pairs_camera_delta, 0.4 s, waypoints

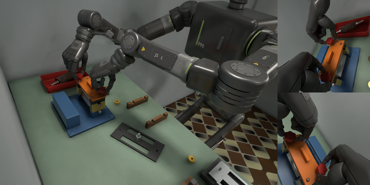R -244 -72 708, -15 79 60, -37 52 -77, 13, tips 15 28 124, 15 68 125, 7 44 71, -10 40 63, -21 40 56. L -140 -14 658, -14 80 59, 99 15 3, 13, tips 16 -27 124, 15 -67 125, 7 -43 70, -10 -40 62, -21 -39 55. Base. Camera 544, 14 -79 -60

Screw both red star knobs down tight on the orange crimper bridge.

R: position x=+0 y=+0 z=+0 rotation rx=-5.7 ry=+30.6 rz=+22.8 grip=-13 thumb thumb_x=+3 thumb_y=+21 thumb_z=-6 index index_x=+3 index_y=-22 index_z=-7 middle middle_x=+0 middle_y=+0 middle_z=-4 ring ring_x=+0 ring_y=+0 ring_z=-3 little little_x=+0 little_y=+0 little_z=-2 | L: position x=-1 y=+0 z=-1 rotation rx=-5.0 ry=+30.4 rz=+23.2 grip=-13 thumb thumb_x=+0 thumb_y=-21 thumb_z=-7 index index_x=+4 index_y=+22 index_z=-7 middle middle_x=+0 middle_y=+0 middle_z=-5 ring ring_x=+0 ring_y=+0 ring_z=-4 little little_x=+0 little_y=-1 little_z=-3 | base forward=+0 left=+0 turn_left=+0.0
